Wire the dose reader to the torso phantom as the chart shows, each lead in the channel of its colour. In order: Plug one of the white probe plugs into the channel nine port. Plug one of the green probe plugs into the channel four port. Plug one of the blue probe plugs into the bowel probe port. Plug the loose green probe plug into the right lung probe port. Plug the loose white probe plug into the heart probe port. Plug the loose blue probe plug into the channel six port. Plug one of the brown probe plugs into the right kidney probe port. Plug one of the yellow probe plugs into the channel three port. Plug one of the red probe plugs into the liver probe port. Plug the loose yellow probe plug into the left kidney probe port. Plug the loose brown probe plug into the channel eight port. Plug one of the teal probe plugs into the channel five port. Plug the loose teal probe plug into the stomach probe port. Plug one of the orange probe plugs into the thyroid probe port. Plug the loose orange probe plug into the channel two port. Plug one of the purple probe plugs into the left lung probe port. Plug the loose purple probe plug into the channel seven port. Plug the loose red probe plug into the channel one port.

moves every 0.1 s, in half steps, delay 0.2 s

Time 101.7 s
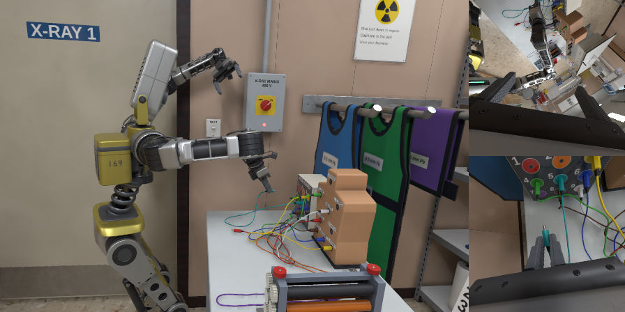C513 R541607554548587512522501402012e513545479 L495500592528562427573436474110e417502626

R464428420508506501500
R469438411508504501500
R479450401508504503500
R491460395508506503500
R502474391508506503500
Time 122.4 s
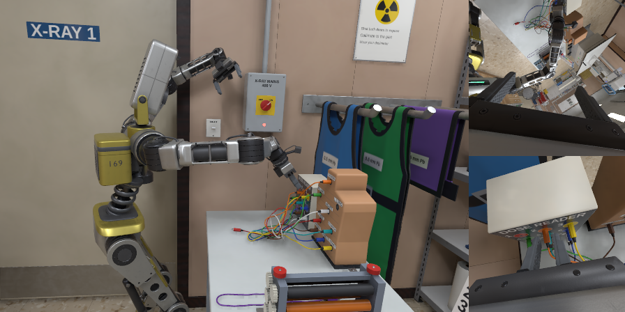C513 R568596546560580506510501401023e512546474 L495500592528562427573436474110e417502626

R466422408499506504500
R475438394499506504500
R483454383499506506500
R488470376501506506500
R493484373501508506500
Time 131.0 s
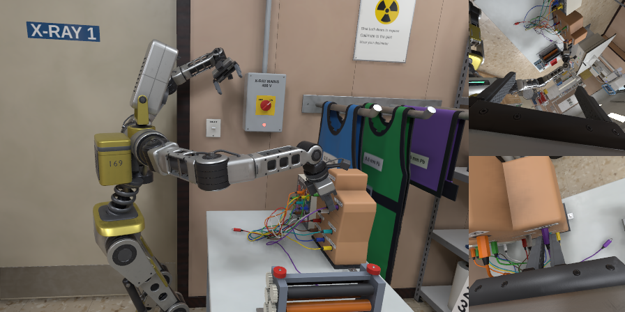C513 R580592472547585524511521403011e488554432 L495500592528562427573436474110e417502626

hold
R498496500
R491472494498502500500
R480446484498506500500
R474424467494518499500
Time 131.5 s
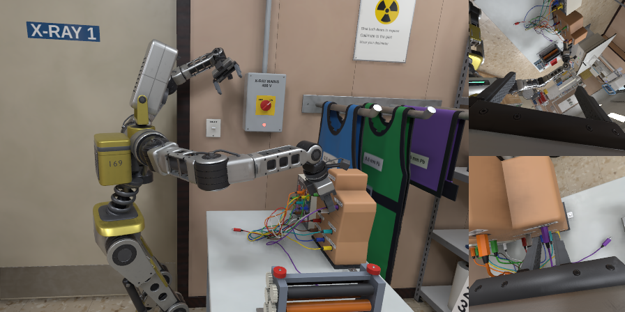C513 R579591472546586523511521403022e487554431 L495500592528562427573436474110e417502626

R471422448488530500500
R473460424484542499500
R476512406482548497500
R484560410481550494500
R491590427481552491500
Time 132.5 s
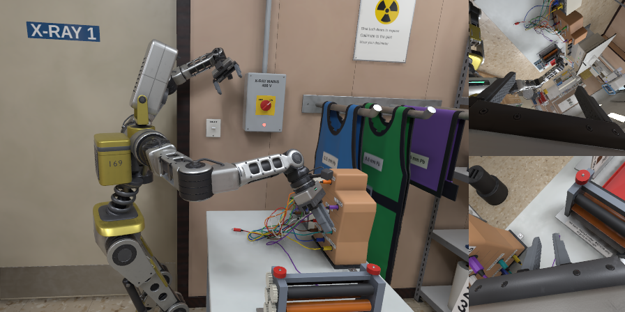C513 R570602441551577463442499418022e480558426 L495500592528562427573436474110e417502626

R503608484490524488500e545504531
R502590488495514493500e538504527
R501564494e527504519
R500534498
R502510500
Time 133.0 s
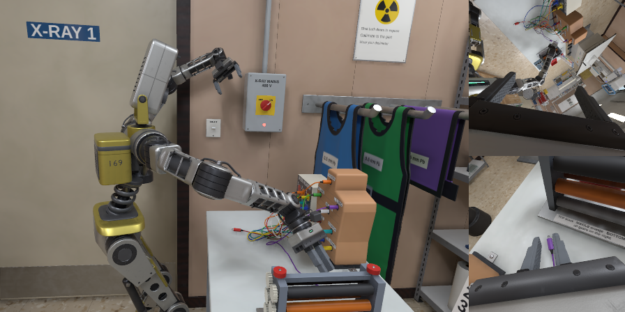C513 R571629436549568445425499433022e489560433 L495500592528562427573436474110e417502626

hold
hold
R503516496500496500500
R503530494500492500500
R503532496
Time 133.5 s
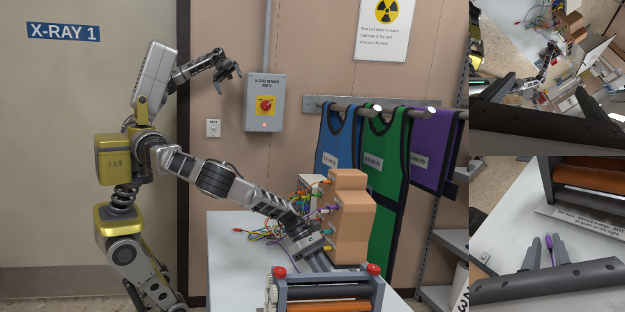C513 R571632436549568446426500433022e490560434 L495500592528562427573436474110e417502626

R502526498500496498500
R502516500
R500508500500500500478
hold
hold
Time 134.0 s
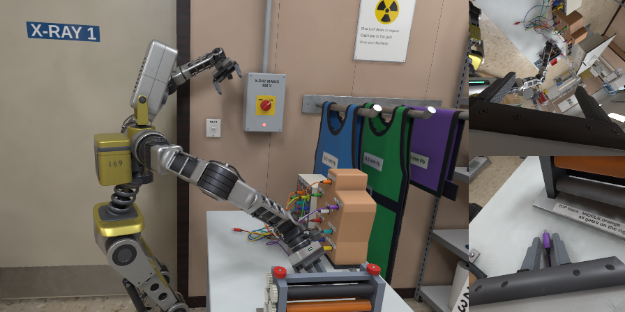C513 R572639435552568448429500430021e491561435 L495500592528562427573436474110e417502626

hold
R498496500
R494470497500498500500
R489440494498496502500
R478414498493490503500
R471398505491486504500
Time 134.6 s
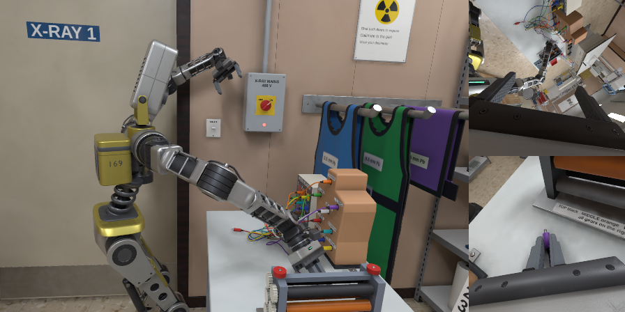C513 R571635435552568448429500429011e487560431 L495500592528562427573436474110e417502626

R466396520489484506500
R463402538485484505500
R459414558483482505500
R459424572484480507500
R458438584482480507500
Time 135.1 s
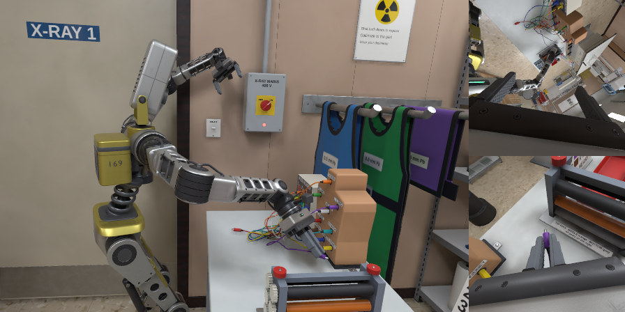C513 R562608440556565449440489421011e476560423 L495500592528562427573436474110e417502626

R461450594481480507500
R463462601481478507500
R464470607480478509500
R468480610480478509500e571470556 Le498500500
R472486611481478507500
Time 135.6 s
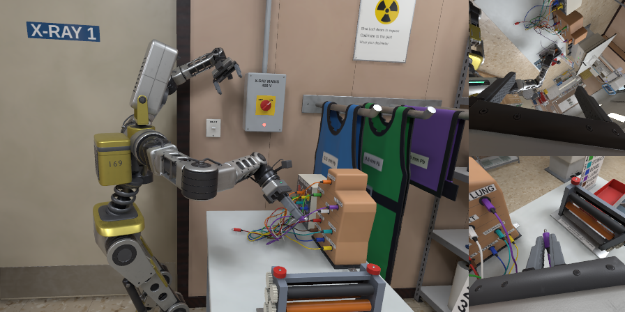C513 R551594465563560450458472414011e485557430 L495500592528562427573436474110e417502626

R474490609479478506500
R476502611478480508500e575464601
R481508614478480508500e568448616
R486510613479480506500e554434630
R488516612481480507500e538438637
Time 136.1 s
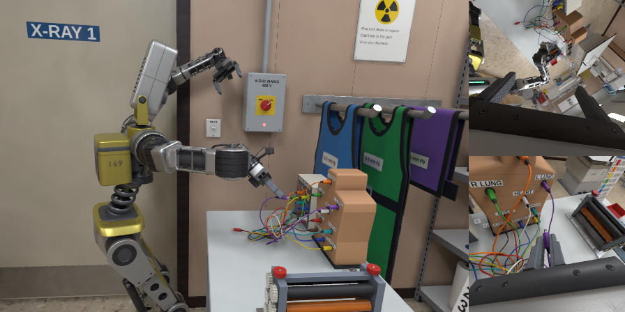C513 R543591495569554452478452415011e505546455 L495500592528562427573436474110e417502626

R490522610481482507500e526462637
R496532611481482507500e516480637
R503538608481482505500e507500629
R507544605481484505500
R514552602483484505500
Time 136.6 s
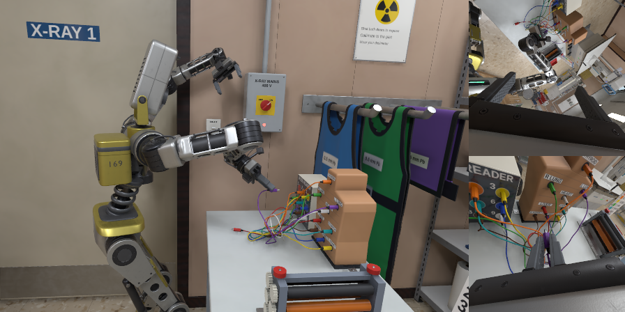C513 R541597526574548454495435424011e512537492 L495500592528562427573437474110e417502626

R523560596485486503500
R533566587487488504500
R543570575491492503500e486570569
R554572563e484576556
R566572549500496500500e481574547 Le502502500
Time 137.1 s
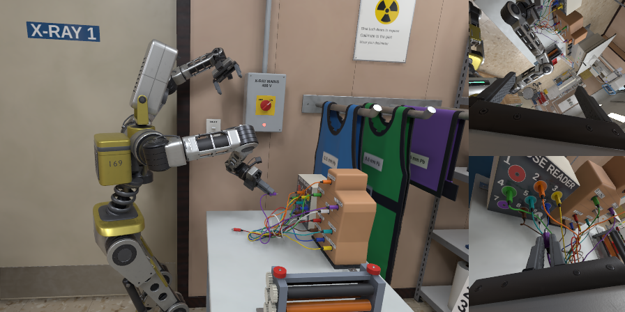C513 R547613552578544455506424435011e509552518 L495500592528562427573436474110e417502626

R573564536
R572548519500498500500
R565532510
R542516502
hold
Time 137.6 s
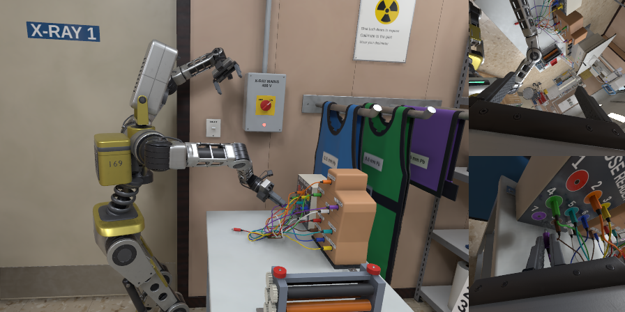C513 R562629562578544456507423436011e504566527 L495500592528562427573436474110e417502626

hold
hold
hold
hold
R508500501
R514500502
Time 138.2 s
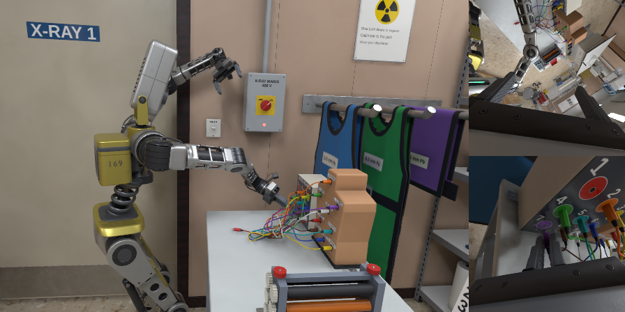C513 R568631562578544456507424436011e502570529 L495500592528562427573436474110e417502626

R516502503
R518502503
R522500504
R528500503
R528500503
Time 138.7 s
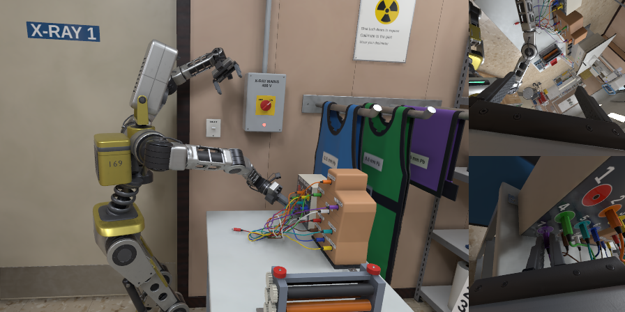C513 R571631563578544455507423436011e500572531 L494500592528562427572436474110e417502626

R522500502
R510500500e509500483
R498500498
R496500499
hold
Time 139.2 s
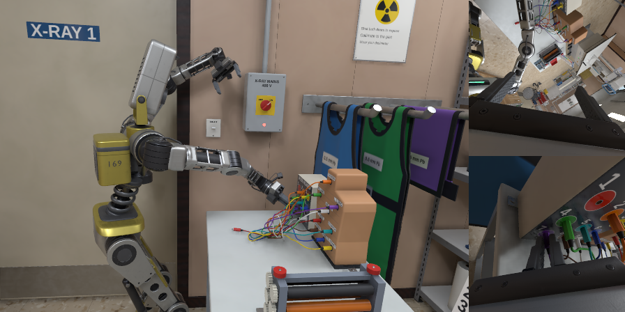C513 R572631563578544455507423436011e501573530 L495500592528562427573436474110e417502626

hold
hold
R498500500500500500511
hold
hold
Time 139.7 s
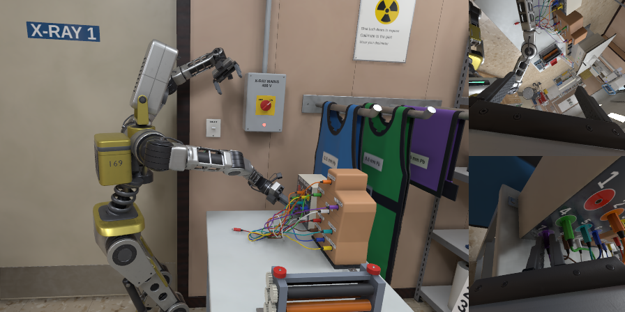C513 R572631563579544456507424436011e501573530 L495500592528562427573436474110e417502626

hold
R494498501
R468490510
R438484519503502505500
R409484518517510519500
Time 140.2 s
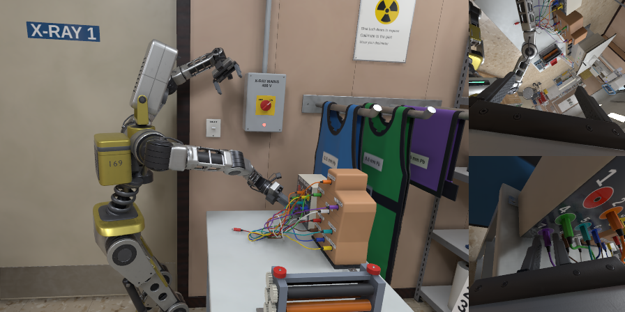C513 R569630564579544456507424436022e502571529 L495500592528562427573436474110e417502626

R391484507528516536500
R389482494533522545500
R393482485533526551500
R400482478533526553500
R410482471533528553500
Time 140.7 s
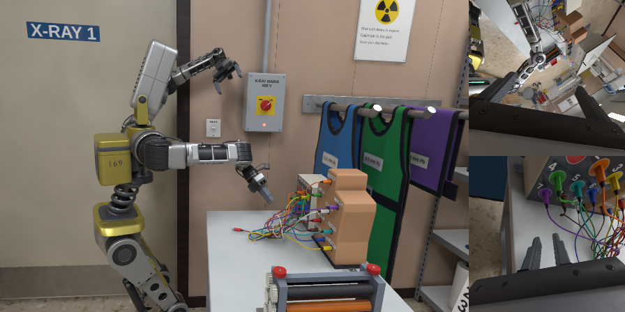C513 R541625565553575461517445418022e509560518 L495500592528562427573436474110e417502626

R418482461531530552500
R424482450529530554500
R432484439526532556500
R440486430525532555500
R452494418524530557500
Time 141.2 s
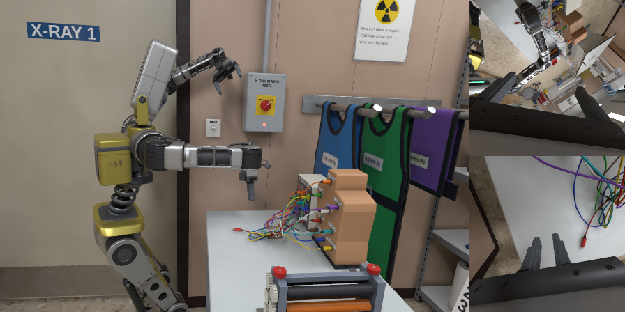C513 R520620553501598479511479403022e515561493 L495500592528562427573436474110e417502626

R468506407522530559500
R486528400518530558500
R499546402515526553500
R503556425511518539500
R504556454506512523500
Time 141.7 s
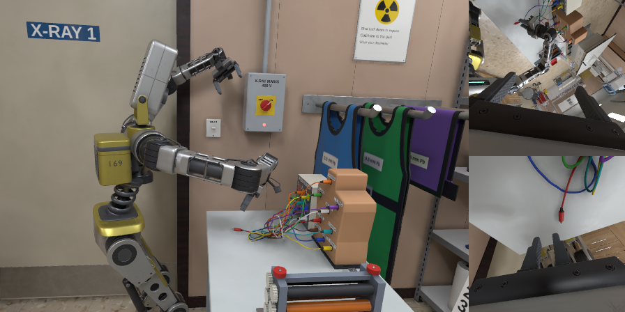C513 R513625528449586504490498401022e509569462 L495500592528562427573436474110e417502626

R502536478
hold
hold
R500500500500500500500
hold
R498500502
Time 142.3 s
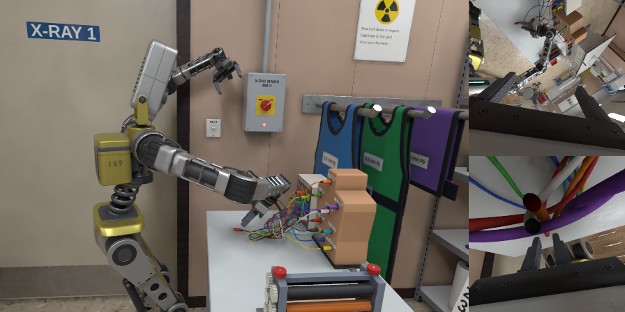C513 R513632522440580509485500401022e506573458 L495500592528562427573436474110e417502626

R481500505
R466504508
R475516506
R489528502
R498532502
R500526500
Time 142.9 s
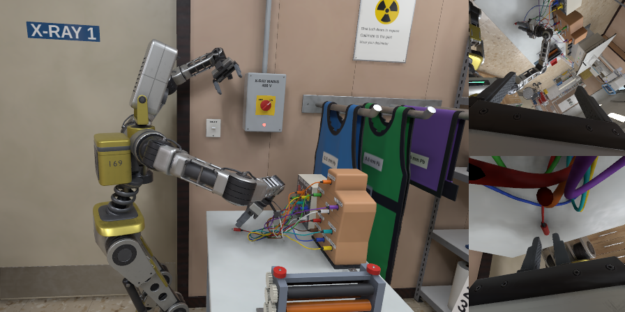C513 R508636523440580509485500401022e506574457 L495500592528562427573436474110e417502626

R500516500
R500508500500500498478
hold
hold
hold
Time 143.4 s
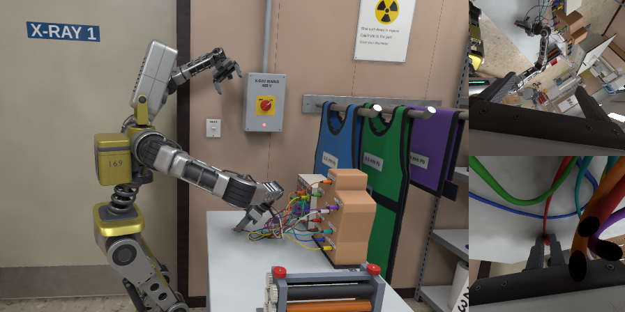C513 R508640523441580509485500401012e506576458 L495500592528562427573436474110e417502626

R500496500
R500470500498504500500
R502440500496508497500
R504422503486524489500
R505418505474540485500
R510422510471550482500
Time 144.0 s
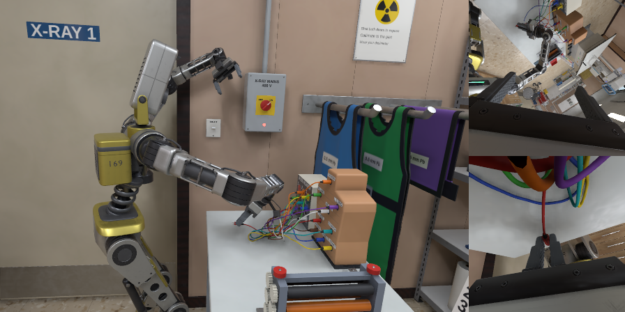C513 R508631523443582510479498402012e505573456 L495500592528562427573436474110e417502626

R514428513473554481500
R516436513475554481500
R520442516477556482500
R523448520479558480500e508464510
R526452523483558481500
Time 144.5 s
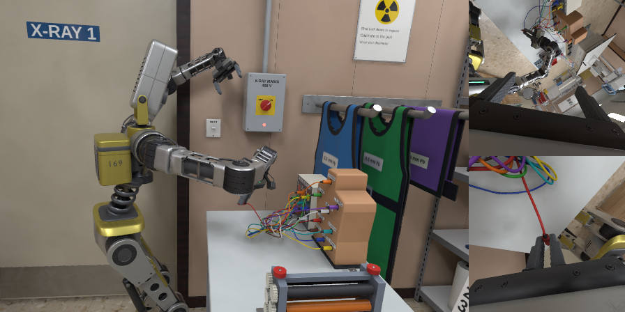C513 R512610526466593511431483430012e505562453 L495500592528562427573436474110e417502626

R528456523487558481500
R532460524489558480500
R534466526489560480500
R533470528493560481500
R535474529498560479500
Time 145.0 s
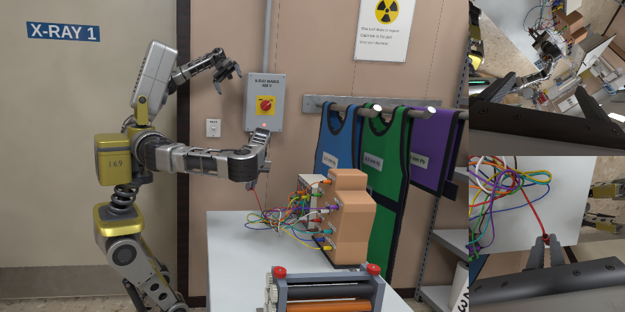C513 R520598533491599510402493480012e508555458 L495500592528562427573436474110e417502626

R539476529500560480500
R541480532504560480500
R541484532506560481500
R543488532508560479500
R545492535510558479500
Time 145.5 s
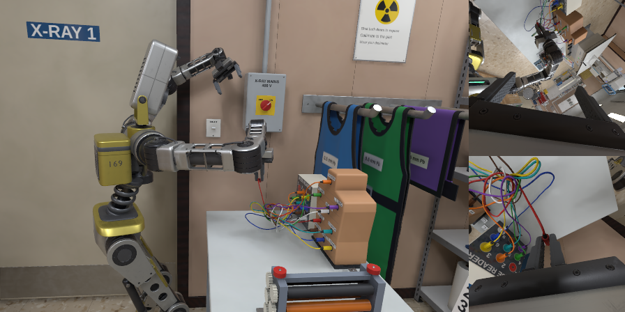C513 R531592541515598510407511536012e511551466 L495500592528562427573436474110e417502626

R545498535514558478500e508492534
R547502535518556479500e507494530
R548506535520556479500
R552514536522556480500
R554522536524554478500
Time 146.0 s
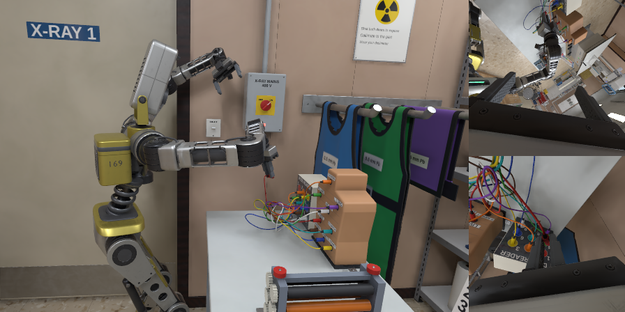C513 R544592551539592508443517580012e513549475 L495500592528562427573436474110e417502626

R556530537526552478500
R561542535526546480500
R565554532524536482500
R563552522516520489500
R555542512
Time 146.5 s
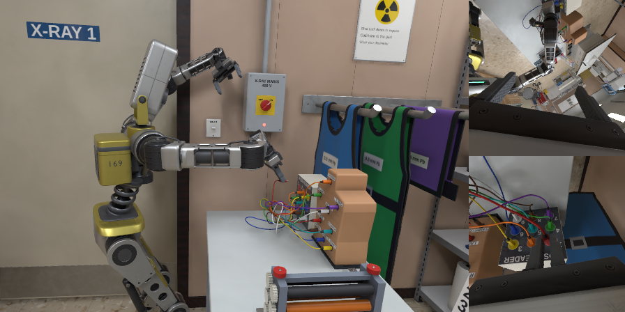C513 R560602561558581506486503599012e515557486 L495500592528562427573436474110e417502626

R531524506
R509508504500500500500
R500500500
hold
hold
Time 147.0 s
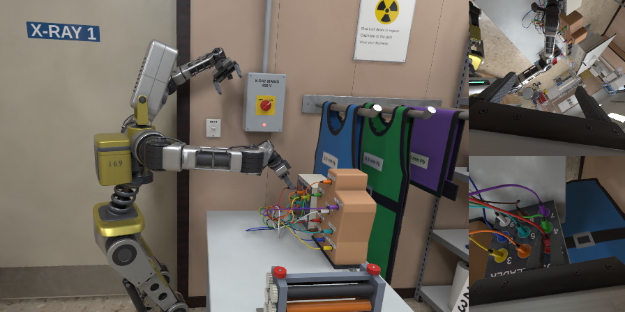C513 R568608563560580506489500599012e515560490 L495500592528562427573436474110e417502626

R506500499
R513500498
R516500501500502500500
R518498503
R522498502
R528498501
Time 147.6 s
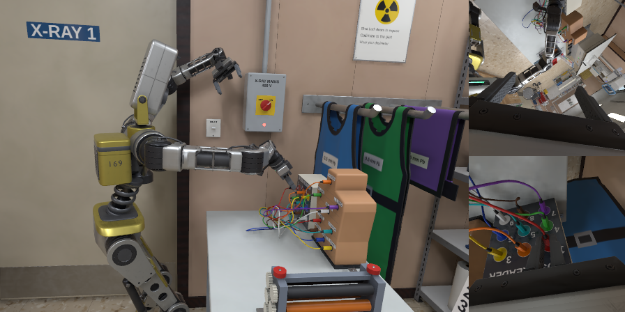C513 R570607563560580506490500599012e515560491 L495500592528562427573436474110e417502626

R530498501
hold
R510500500
R498500498
R496500497
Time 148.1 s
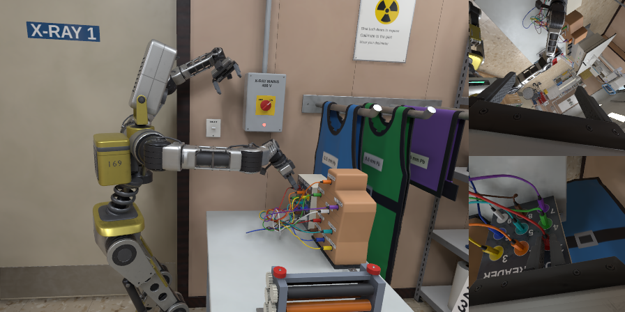C513 R572607563558581505490501599012e515560492 L494500592528562427572436474110e417502626

hold
hold
hold
R496500499500500500511
hold
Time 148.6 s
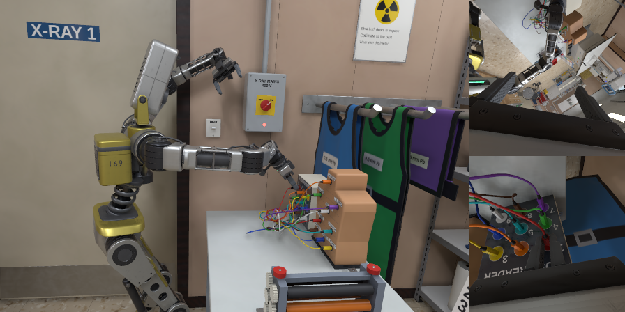C513 R572608563560580506490500599012e515560491 L495500592528562427573436474110e417502626

hold
hold
R498494500
R488472498
R476444496
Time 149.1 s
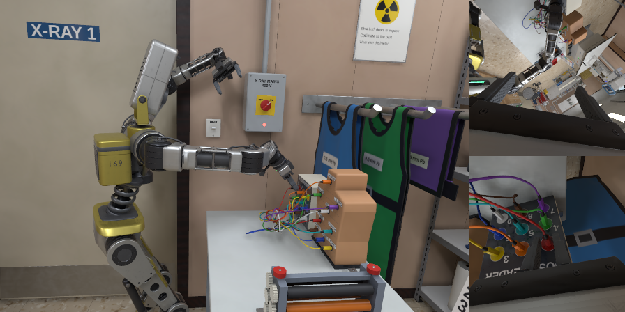C513 R572608563560580506490500599023e515560491 L495500592528562427573436474110e417502626

R467414490e499456482
R465394481498500500523e496446475
R465388471e494448468
R464392461500500502500e491450462
R465398449
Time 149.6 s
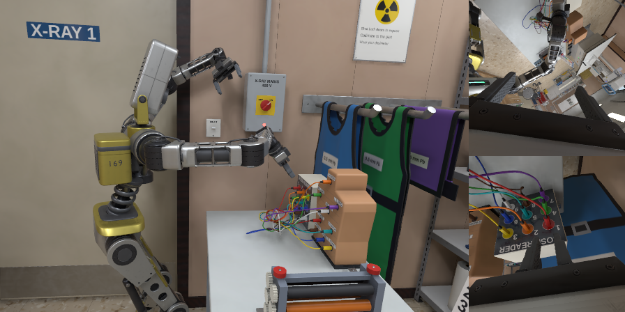C513 R564587559560579506490500599046e514549485 L495500592528562427573436474110e417502627

R466406441
R471424448
R479444462
R489470480
hold
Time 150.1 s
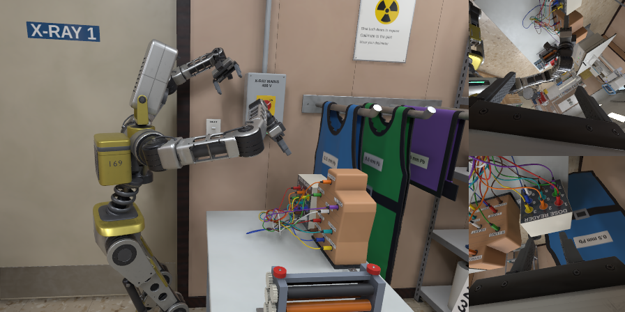C513 R555562546560580506489500599046e511540474 L495500592528562427573436474110e417502626

hold
hold
hold
hold
R511516484500500500477
R519536465
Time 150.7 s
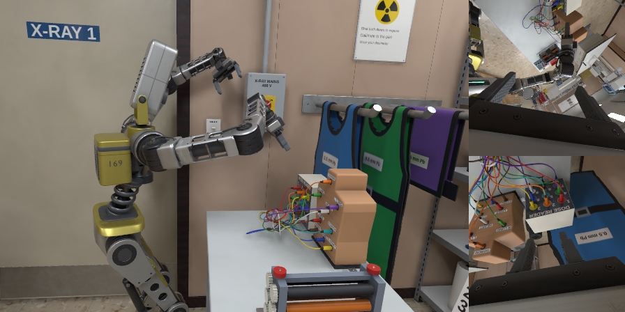C513 R554560544560580506490500599046e511539474 L495500592528562427573436474110e417502626

R515566452500500498500
R505590450499500494500
R498602457499500482500
R494602464497498469497
R491604472497498461500
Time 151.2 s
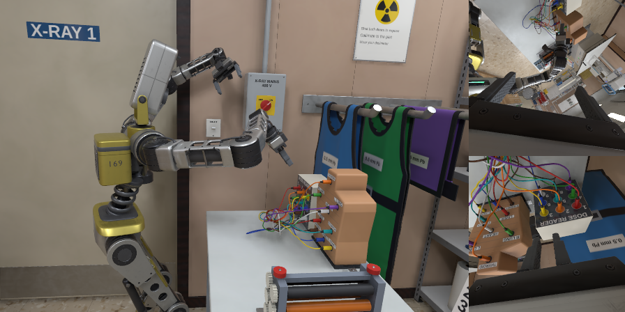C513 R557579533565576506490501599023e508550460 L495500592528562427573436474110e417502626

R487598479497498459500e491544474
R490566490497498471500
R494534499499498486500
R498522502499500492500
R498520502499500492500
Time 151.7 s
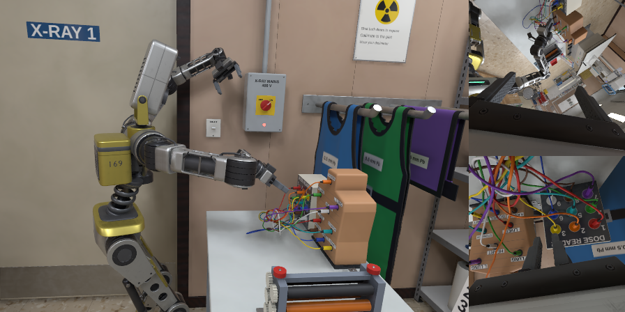C513 R554600528584555506489507599020e506560454 L495500592528562427573436474110e417502626

R498522502497500491500
R498522502497500491500e504508509
R495522505499500492500e508496514
R492524513501498492500e515462529 Le500500500
R495524505499498492500e518428544
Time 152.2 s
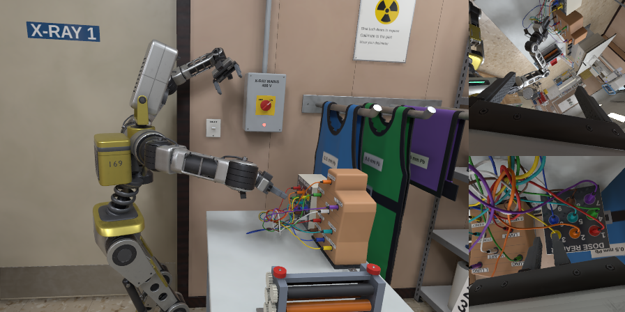C513 R553606529588548505489509599020e507562456 L495500592528562427573436474110e417503626

R501524504497502491500e521422565
R503532517497502491500e522440589
R503528519499500494500e514470568
Re505492529
hold
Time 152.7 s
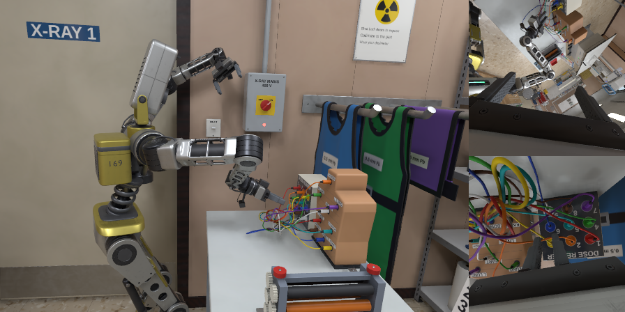C513 R553613533591540506489510599020e512547474 L495500592528562427573436474110e417502626

hold
R518516503498500500500
R538526505e504508521
R550526507e504504521
R555516508
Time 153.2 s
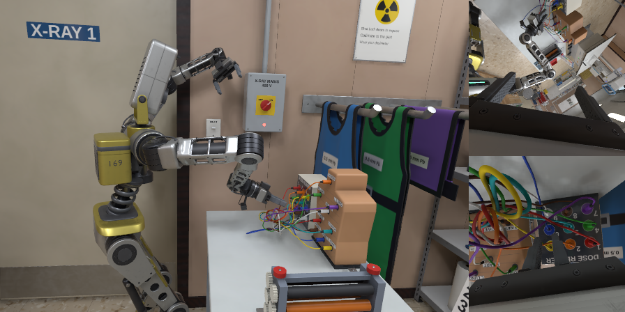C513 R557616533591540505490511599020e513547476 L495500592528562427573436474110e417502627

R556512504
R556508504
R548504505e502512502
R538500505e502514502
R524500502
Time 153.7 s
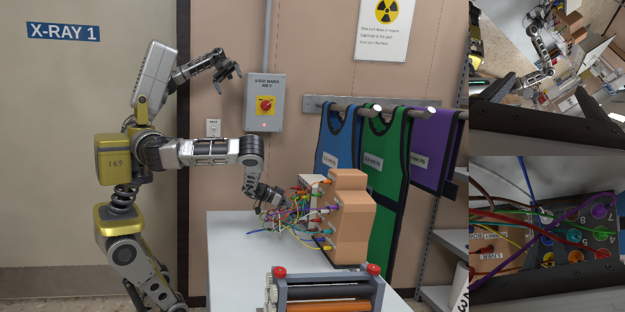C513 R572619535591540505490511599020e514550479 L495500592528562427573436474110e417502626

R514500501
hold
hold
R500500500500500500490
R500500500500500500490
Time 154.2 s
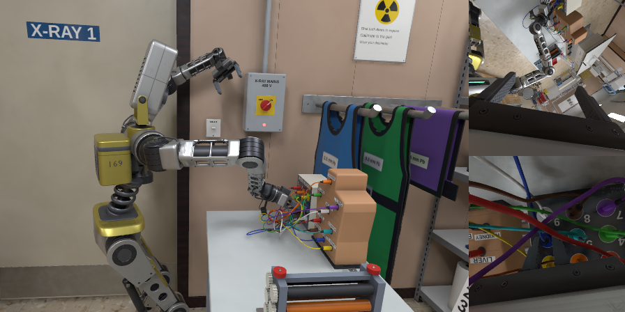C513 R576619536591540505490511599020e514551479 L495500592528562427573436474110e417502626

R500500500500500500491
R502500500500500500494
R502500500500500500494
R502500500500500500494
hold
hold
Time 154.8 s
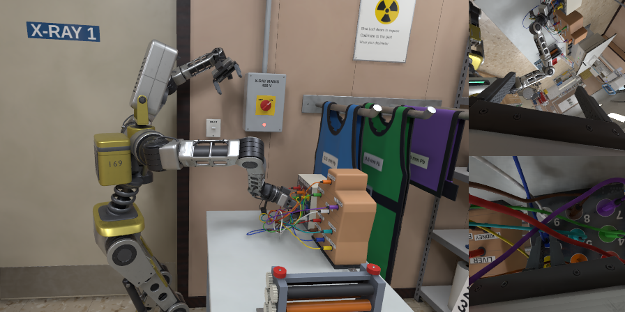C513 R576619536591540505490511599011e514551479 L495500592528562427573436474110e417502626

R508500501
R516500503e500508498
R522500502
R524500502500500500500
R526500503
R524500502
R512500500
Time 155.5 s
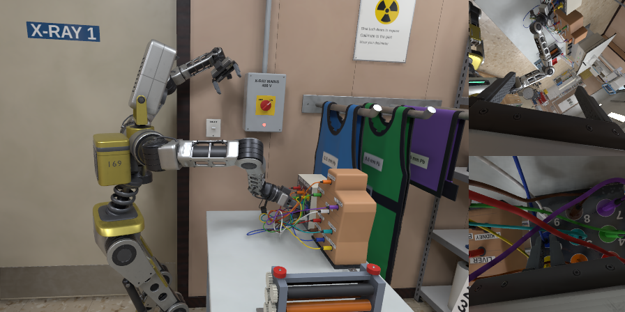C513 R576619536591542504490511599011e514552478 L494500592528562427572436474110e417502626

R502500500
R500500500
R500500500
hold
hold
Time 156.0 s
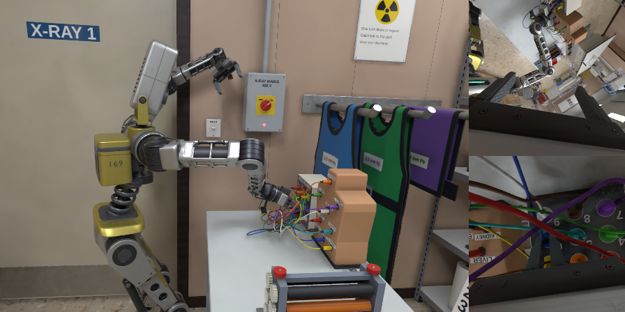C513 R576619536591541505490511599011e514552478 L495500592528562427573436474110e417502626

R500500500500500500510
R500500500500500500508
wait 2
R498500502
R488502500e500492502
R476502498e499486504
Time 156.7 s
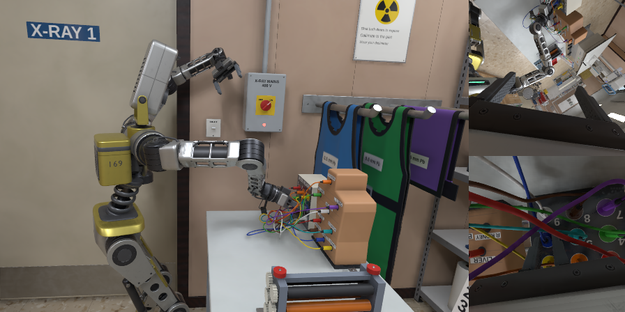C513 R576619535591541505490511599019e514552478 L495500592528562427573436474110e417502626

R462498497e499486504
R448496495e498484500
R436492493e498484500
R432482494500500500503e496486489
R438458497496502499500e495490481
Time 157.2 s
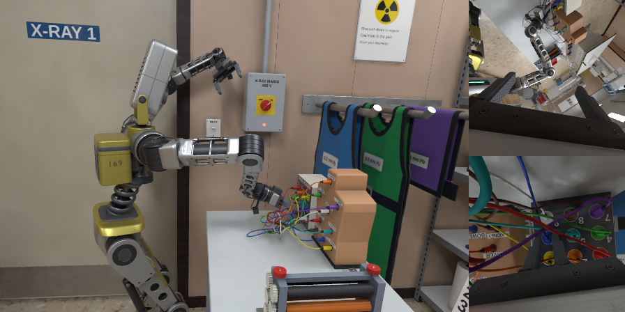C513 R564618534591541505490511599019e513548478 L495500592528562427573436474110e417502627

R450432507492504501500e494478487
R476418532479506504500e496458532
R501420561466510506500e498448577
R515442586458512509500e497460617
R516468601455512512500
